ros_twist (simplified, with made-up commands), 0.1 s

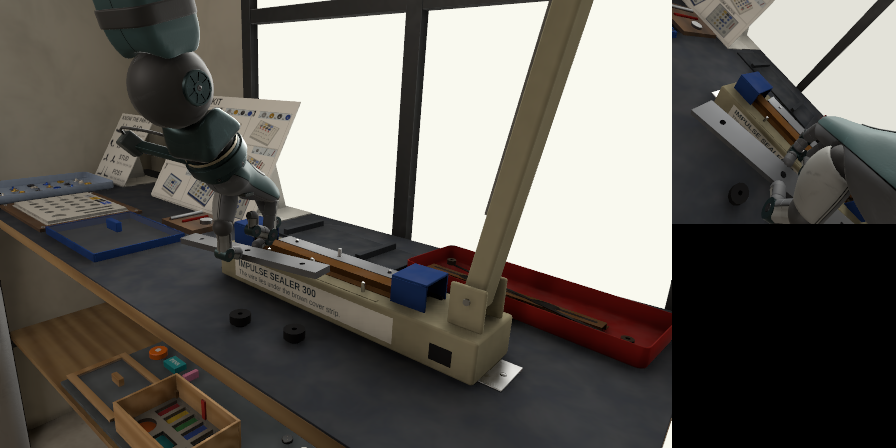R 142 -435 95, 2 0 -100, 12 -99 0, 12, tips 17 28 107, 18 65 108, 6 45 63. Base. Camera -314 -83 310, 64 -72 -28, -74 -67 3

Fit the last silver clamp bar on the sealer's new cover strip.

twist: {linear: {x: 0.000, y: 0.000, z: 0.000}, angular: {x: 0.00, y: 0.00, z: 0.00}}
gripper: {position: 0.000}
thumb: {thumb_x: 0.000, thumb_y: 0.000, thumb_z: 0.000}
index: {index_x: 0.000, index_y: 0.000, index_z: 0.000}
middle: {middle_x: 0.000, middle_y: 0.000, middle_z: 0.000}
cmd_vel: {linear: {x: -0.049, y: 0.000}, angular: {z: 0.00}}
